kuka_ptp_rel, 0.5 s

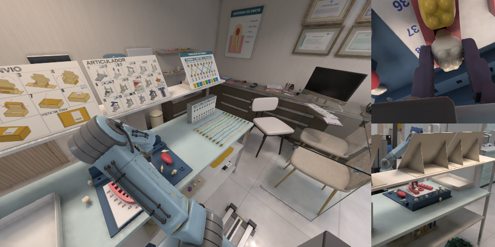R joints -30 42 -52 117 41 57 123, 508 -32 86, 4 12 -99, 26 96 13, 28. Torso joints 510. Base. Camera 5 124 697, 61 -57 -56, -68 -73 0

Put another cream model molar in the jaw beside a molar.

PTP_REL {A1 0.90, A2 1.37, A3 1.22, A4 0.27, A5 2.30, A6 -1.21, A7 -1.28}
GRIP(0.3)
